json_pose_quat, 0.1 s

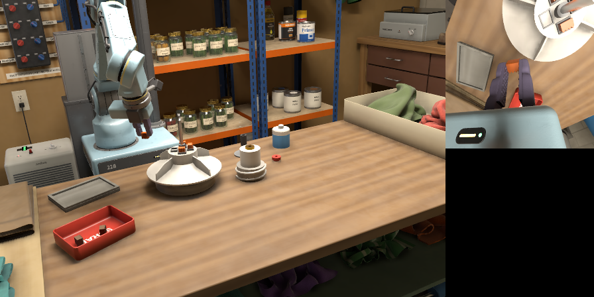R 551 11 174, -26 21 -94, 61 79 1, 16. Base. Camera 1591 -224 521, -86 37 -37, 42 91 -6
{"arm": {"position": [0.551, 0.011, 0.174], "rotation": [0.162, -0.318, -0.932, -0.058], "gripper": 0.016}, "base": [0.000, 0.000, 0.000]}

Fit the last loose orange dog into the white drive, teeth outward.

{"arm": {"position": [0.550, 0.033, 0.188], "rotation": [0.146, -0.515, -0.840, -0.095], "gripper": 0.008}}
